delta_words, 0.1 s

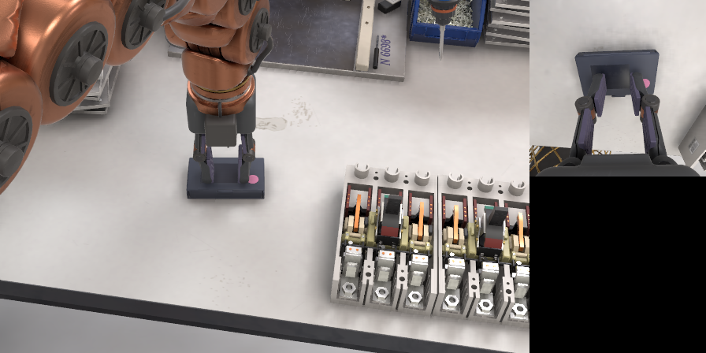R -41 642 606, 0 100 7, 100 0 1, 29. Camera 675, 1 73 68, 100 -1 0

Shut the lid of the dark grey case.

R up 29 near 1 tipaway 0 open 7
